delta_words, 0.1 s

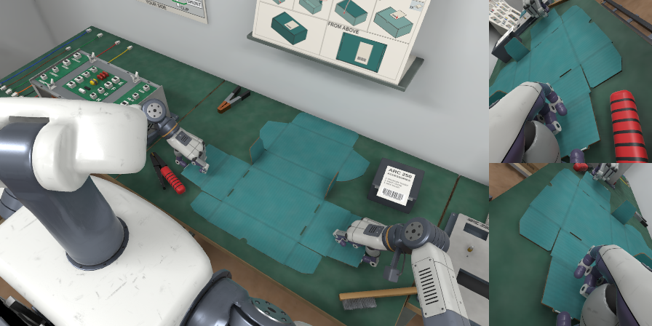R 235 894 437, -6 100 5, -78 -8 62, 31, tips 17 15 107, 16 78 108, 6 44 74, -10 41 66, -21 39 59. L -202 894 727, 7 100 -4, -88 8 48, 31, tips 16 -14 108, 16 -78 107, 6 -43 75, -10 -40 66, -22 -39 60. Base. Camera 913, -4 77 64, 100 5 0

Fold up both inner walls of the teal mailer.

R left 8 up 17 away 5 tipleft 1 close 3t500503498i500500500m500500500r500500500l500500500 L right 8 up 17 near 5 tipnear 1 tipright 1 close 3t500498499i500500500m500500500r500500500l500500500 B500500500
